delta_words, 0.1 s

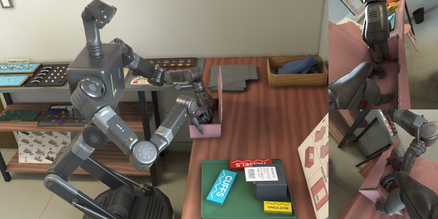R 72 1042 1496, 34 94 -8, 13 4 99, 45, tips 15 17 125, 24 77 125, 7 76 125, -10 40 66, -22 39 60. L 93 1066 1613, 1 100 0, -46 0 89, 49, tips 15 -15 125, 24 -79 125, 6 -79 125, -10 -40 66, -22 -39 59. Base. Camera 1083, -5 52 85, 99 10 0

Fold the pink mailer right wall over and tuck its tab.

R right 2 down 1 tipaway 0 close 3t500503499i500498500m500498500r500500500l500500500 L left 4 down 16 away 4 tipleft 1 open 11t500511500i501501500m500499501r500500500l500500499 B500500500
